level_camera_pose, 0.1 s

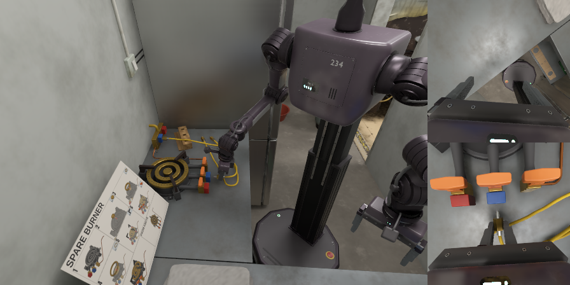R -14 880 841, -20 98 2, 8 0 100, 20. L 386 617 337, 0 100 0, -65 0 76, 110. Base. Camera 915, -3 62 78, 100 5 0
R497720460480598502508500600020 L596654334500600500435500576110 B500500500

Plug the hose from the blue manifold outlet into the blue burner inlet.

R494721461481598502509500600000 L597654334500600500435500576110
